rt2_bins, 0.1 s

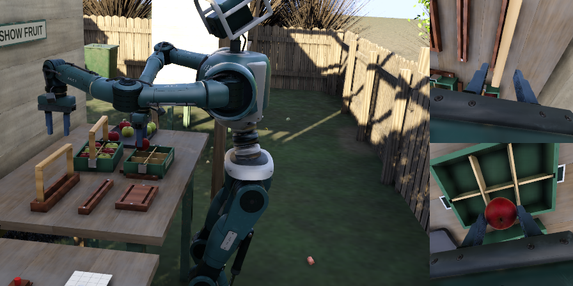R 371 -105 106, -1 0 -100, 12 99 0, 55. L 605 173 216, 0 0 -100, 99 -11 0, 46. Base. Camera 90 1670 685, 0 -95 -31, -100 -1 5

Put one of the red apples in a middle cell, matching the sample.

0 128 128 121 128 128 128 137 128 128 128 128 128 128 148 128 128 128
